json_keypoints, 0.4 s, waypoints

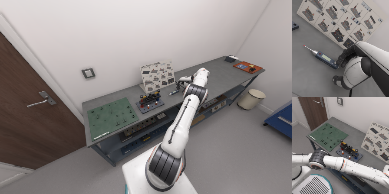R 552 -613 51, 0 1 -100, 100 5 0, 44, tips 21 34 177, 34 99 178, 9 99 178, -14 57 94, -31 56 84. Base. Head -28 45. Camera 13 115 745, 63 -34 -70, -47 -88 0
{"arm": {"points": [551.5, -614.4, 170.7, 519.8, -614.6, 50.7, 583.3, -611.7, 50.8], "thumb": [21.4, 34.1, 176.8], "index": [33.9, 98.8, 178.1], "middle": [8.8, 99.1, 178.1], "ring": [-13.8, 56.9, 93.5], "little": [-30.6, 55.7, 84.4]}, "base": [0.0, 0.0, 0.000], "head": [-0.493, 0.778]}

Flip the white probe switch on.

{"arm": {"points": [557.2, -595.3, 179.6, 525.0, -596.6, 59.7, 588.4, -593.1, 59.4], "thumb": [21.6, 34.2, 176.8], "index": [34.0, 99.2, 178.3], "middle": [8.8, 99.1, 178.0], "ring": [-13.9, 56.6, 93.2], "little": [-29.8, 55.8, 83.9]}, "base": [0.1, 0.0, 0.000], "head": [-0.492, 0.778]}
